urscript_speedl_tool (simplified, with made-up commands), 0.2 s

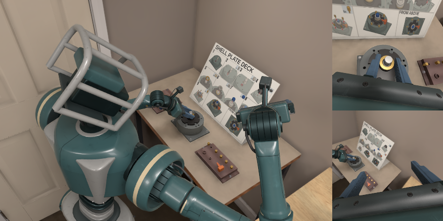R 272 533 581, 33 49 81, 91 -38 -14, 110. L 111 944 990, 75 63 19, 25 0 -97, 34. Base. Camera 1037, 0 68 73, 100 1 0

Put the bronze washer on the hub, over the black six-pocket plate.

right: speedl(in_tool([0.000, 0.000, 0.000, 0.00, 0.00, 0.00]), a=5)
right: rq_move(0)
left: speedl(in_tool([-0.002, 0.000, 0.002, -0.03, 0.00, 0.03]), a=5)
left: rq_move(142)
set_base([0.000, 0.000, 0.00])
